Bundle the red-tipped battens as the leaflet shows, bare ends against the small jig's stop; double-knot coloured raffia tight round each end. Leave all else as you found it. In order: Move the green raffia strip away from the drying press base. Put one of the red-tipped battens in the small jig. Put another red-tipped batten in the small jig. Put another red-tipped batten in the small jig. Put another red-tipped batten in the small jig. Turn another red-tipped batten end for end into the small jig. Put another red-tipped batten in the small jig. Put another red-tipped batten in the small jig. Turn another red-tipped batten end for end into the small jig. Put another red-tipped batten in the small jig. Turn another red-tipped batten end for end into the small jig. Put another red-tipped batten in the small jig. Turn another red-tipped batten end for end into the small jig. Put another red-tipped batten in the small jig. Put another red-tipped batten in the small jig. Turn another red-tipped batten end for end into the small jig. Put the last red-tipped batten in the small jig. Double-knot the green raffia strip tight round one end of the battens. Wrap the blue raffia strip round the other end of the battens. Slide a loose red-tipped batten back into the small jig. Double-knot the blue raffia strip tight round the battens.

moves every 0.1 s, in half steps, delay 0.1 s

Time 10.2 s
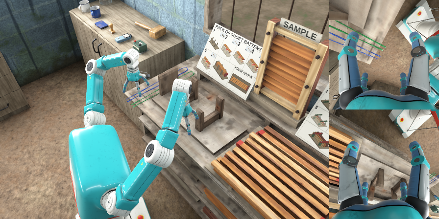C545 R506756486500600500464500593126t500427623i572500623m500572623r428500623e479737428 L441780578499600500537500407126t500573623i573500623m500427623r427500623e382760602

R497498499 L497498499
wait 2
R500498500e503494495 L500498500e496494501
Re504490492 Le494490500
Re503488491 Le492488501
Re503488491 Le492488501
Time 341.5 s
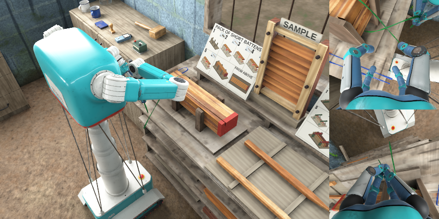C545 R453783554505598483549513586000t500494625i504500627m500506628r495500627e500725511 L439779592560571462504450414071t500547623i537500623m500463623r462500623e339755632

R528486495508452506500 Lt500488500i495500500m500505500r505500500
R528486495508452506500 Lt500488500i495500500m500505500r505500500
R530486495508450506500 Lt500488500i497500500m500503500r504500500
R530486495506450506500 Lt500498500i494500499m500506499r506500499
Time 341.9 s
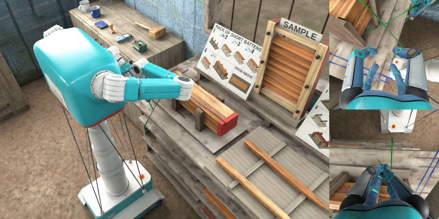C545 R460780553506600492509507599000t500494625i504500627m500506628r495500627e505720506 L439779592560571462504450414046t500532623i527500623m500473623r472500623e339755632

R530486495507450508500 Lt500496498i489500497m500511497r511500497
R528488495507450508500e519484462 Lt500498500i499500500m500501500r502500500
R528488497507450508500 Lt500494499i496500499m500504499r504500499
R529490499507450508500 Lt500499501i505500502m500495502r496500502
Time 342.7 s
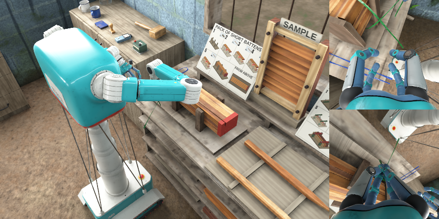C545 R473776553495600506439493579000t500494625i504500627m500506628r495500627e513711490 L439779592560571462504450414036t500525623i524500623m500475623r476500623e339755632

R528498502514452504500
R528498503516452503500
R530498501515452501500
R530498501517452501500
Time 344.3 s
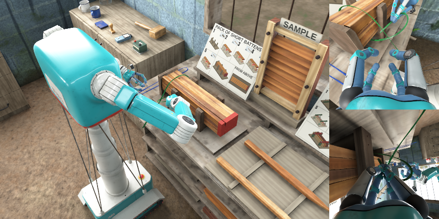C545 R488788557471557577429433522000t500494625i504500627m500506628r495500627e504727451 L448785589578548461499438421037t500525623i525500623m500475623r475500623e335761621

hold
R500498500502500499500 L500498500
hold
hold
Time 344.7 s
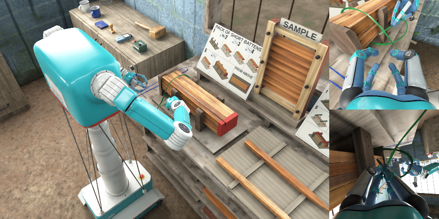C545 R489790558471550581432429519000t500494625i504500627m500506628r495500627e499734448 L450787588582543461497436423037t500525623i525500623m500475623r475500623e335762620

hold
hold
hold
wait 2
R492508509509500508500
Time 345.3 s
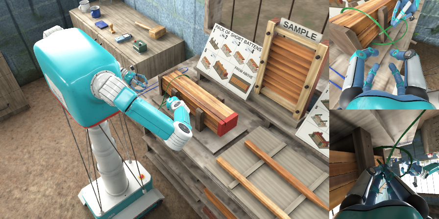C545 R489790557471550581432429519000t500494625i504500627m500506628r495500627e499734448 L450787588582543461497436423037t500525623i525500623m500475623r475500623e335762620

R487518519520498517500
R483522520523496520500
R484518522523496520500
R480516523523492520500
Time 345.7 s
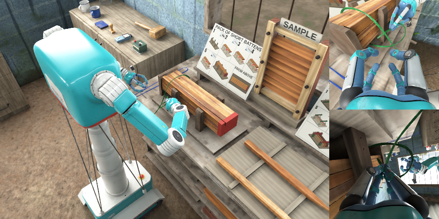C545 R487793560466540585438422512000t500494625i504500627m500506628r495500627e489747450 L450787588582543461497436423037t500525623i525500623m500475623r475500623e335762620

R476514524521486519500
R474510525518482515500 L500498500
R474506523515478514500
R472502517509476514500
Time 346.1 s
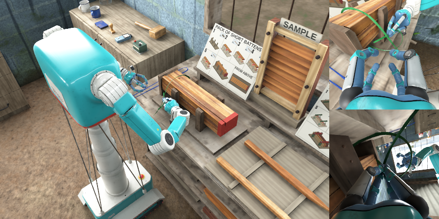C545 R482796565455520587450414494000t500494625i504500627m500506628r495500627e480757460 L450787588582543461497436423037t500525623i525500623m500475623r475500623e335762620

R473498513506474511500e513496553
R473498509502474508500
R478498505502476506500
R486498502501484504500
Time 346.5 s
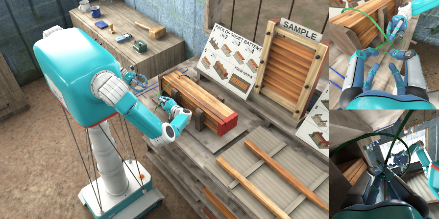C545 R475797569436509577462410478000t500494625i504500627m500506628r495500627e481758471 L450787588582543461497436423037t500525623i525500623m500475623r475500623e335762620

hold
hold
hold
L511506496496512493500
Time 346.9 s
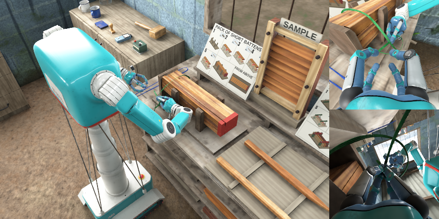C545 R473797570431507572465410475000t500494625i504500627m500506628r495500627e482757475 L450787588582543461497436423037t500525623i525500623m500475623r475500623e335762620

L520514498490524489500e553446599
L521516508491522490500e557444593
L519516515494516494500e543472541
L518512505496516493500e528504497
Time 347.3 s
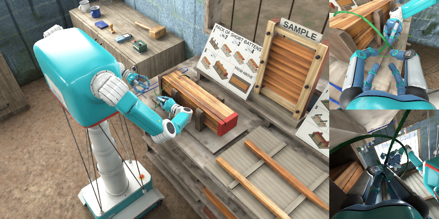C545 R473797570431507572465410475000t500494625i504500627m500506628r495500627e482757475 L453789588578536449484433428037t500525623i525500623m500475623r475500623e344754634

L521512500493520490500e528528468
L523518501490524489500e538534454
L526518502489528487500
L526518502489528487500
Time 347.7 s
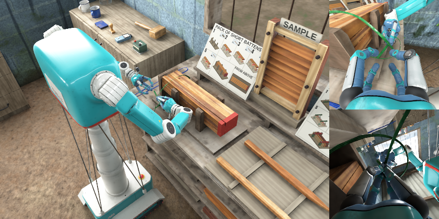C545 R473797569431507572465410475000t500494625i504500627m500506628r495500627e482757475 L458793588572527436469430436037t500525623i525500623m500475623r475500623e351758629

L527518500489526487500
L528518497489526487500
L527512481493520490500
L528504462496512495500
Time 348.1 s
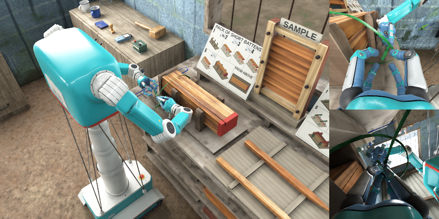C545 R473797570431507572465410475000t500494625i504500627m500506628r495500627e482757475 L464797588559514421450429450037t500525623i525500623m500475623r475500623e367760621

L520500458499506498500
L514496464
L506498479
L501498491
